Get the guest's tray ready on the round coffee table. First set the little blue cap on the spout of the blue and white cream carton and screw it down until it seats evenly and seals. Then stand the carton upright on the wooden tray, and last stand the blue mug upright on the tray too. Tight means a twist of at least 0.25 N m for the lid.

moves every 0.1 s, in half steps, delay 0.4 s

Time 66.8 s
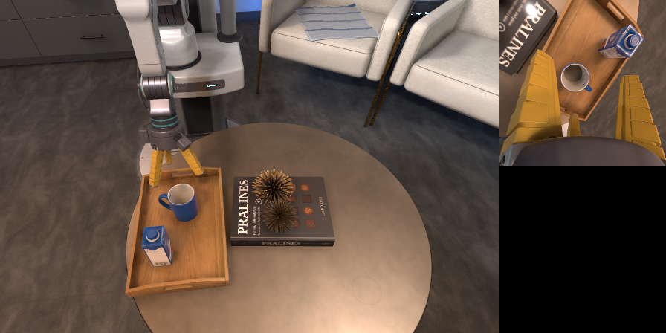C549 R450659379502595470444476421100e447536410

hold
hold
hold
hold
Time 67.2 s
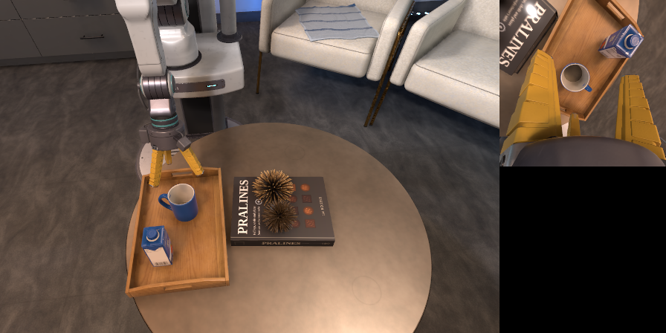C549 R450659379502595470444476421100e447536410

hold
hold
hold
hold
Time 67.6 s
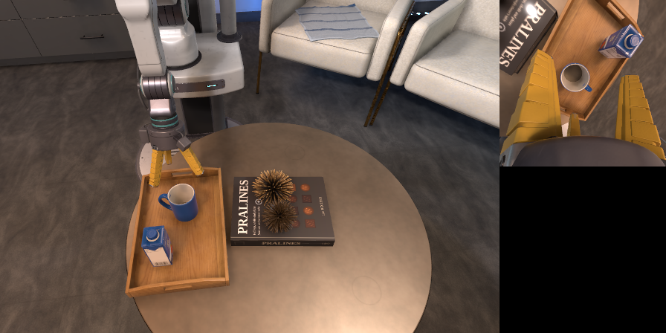C549 R450659379502595470444476421100e447536410

done
